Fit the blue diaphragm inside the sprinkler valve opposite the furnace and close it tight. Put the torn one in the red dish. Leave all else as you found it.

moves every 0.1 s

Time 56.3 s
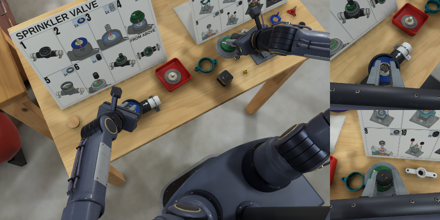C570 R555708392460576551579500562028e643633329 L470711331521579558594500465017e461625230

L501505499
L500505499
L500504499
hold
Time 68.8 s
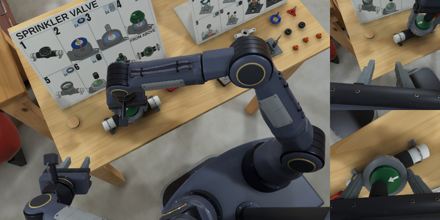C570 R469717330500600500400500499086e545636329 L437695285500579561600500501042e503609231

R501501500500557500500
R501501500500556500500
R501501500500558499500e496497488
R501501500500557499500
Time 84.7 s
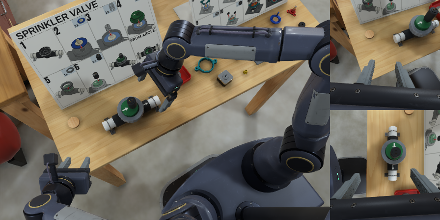C570 R489688332466592480446498584104e584616326 L437695285500579561600500501042e503609231

R529493503490505513500
R527493503490505513500
R524494503492505511500
R518496501495503508500
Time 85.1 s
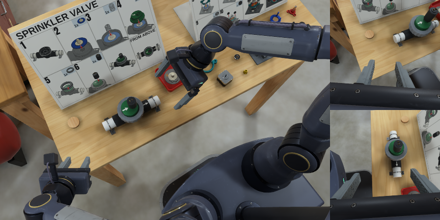C570 R500685333448581473453499588104e601615324 L437695285500579561600500501042e503609231

R510498501497502504500
hold
R501499500
hold
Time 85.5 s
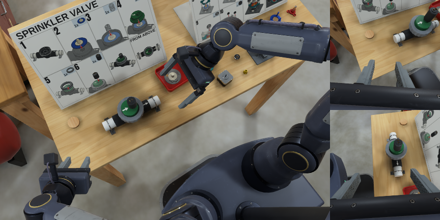C570 R502685334445578471454500589104e604614322 L437695285500579561600500501042e503609231

hold
hold
hold
hold
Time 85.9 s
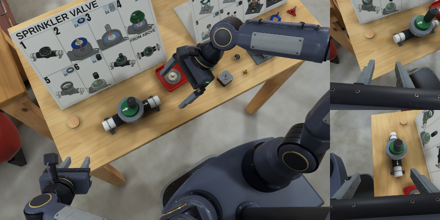C570 R502685334445578471454500589104e604614322 L437695285500579561600500501042e503609231

hold
hold
hold
hold
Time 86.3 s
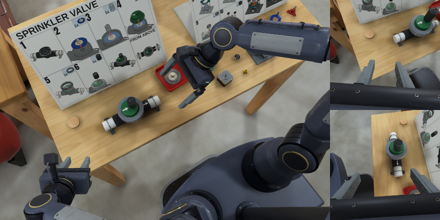C570 R502685334445578471454500589104e603614323 L437695285500579561600500501042e503609231

done
